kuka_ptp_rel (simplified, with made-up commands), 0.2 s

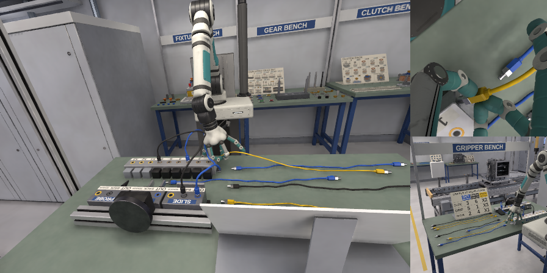R joints 2 19 132 27 32 -23, 447 47 47, 1 24 -97, 100 -6 0, 11, tips 0 -16 133, 90 -29 145, 7 11 132, -5 11 132, -100 -33 140. Torso joints 659. Base. Camera 1152 87 473, -90 -14 -41, -10 99 -11

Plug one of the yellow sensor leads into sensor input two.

PTP_REL {A1 0.42, A2 -0.80, A3 0.48, A4 -0.31, A5 0.38, A6 -0.07}
GRIP(0.0)
SET_index({index_x -1.1, index_y -0.1, index_z 1.1})
SET_ring({ring_x -0.4, ring_y -1.1, ring_z 0.3})
